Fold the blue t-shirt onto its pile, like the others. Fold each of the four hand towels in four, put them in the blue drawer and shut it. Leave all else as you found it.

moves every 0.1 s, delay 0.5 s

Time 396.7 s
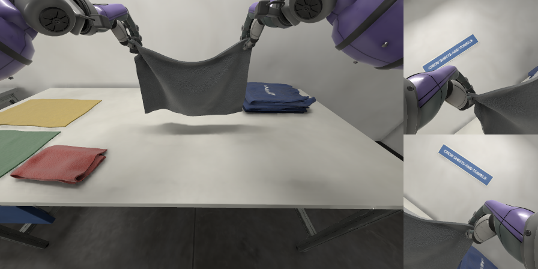C540 R535515373490582557486443581000t517543623i521557625m504555625r488553622e597515280 L451515373513576563484564425000t514456621i521443625m504443625r487448622e393522272 E500540

hold
R500500501 L500500501
R500501506501500500500 L499501506
R501502511502501500500 L499502511500499500500
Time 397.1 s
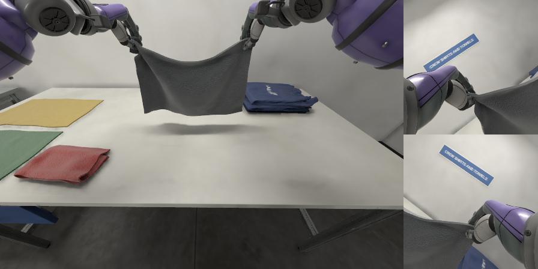C540 R535515373490582557486443581000t517543623i521557625m504555625r488553622e598515280 L451515373513576563484564425000t514456621i521443625m504443625r487448622e394522272 E500540

R501503513502501500500 L499503514501498500500
R501503513502500500500 L499503514
R502503514503500501500 L499502514501499500500
R502503514503501501500 L498502514
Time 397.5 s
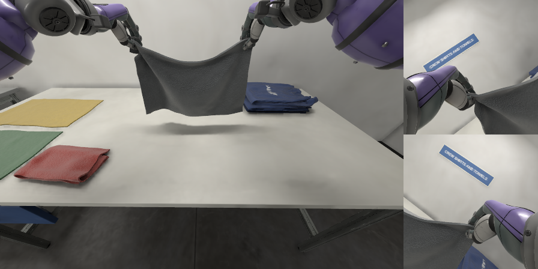C540 R535515373490582557486442581000t517543623i521557625m504555625r488553622e597516280 L451515373513576563484564425000t514456621i521443625m504443625r487448622e394522273 E500540

R501503514503501500500 L499503514501499500500
R501503513503501500500 L498503514501498500500
R502503513 L499502514
R501502514502501501500 L499502514501499500500
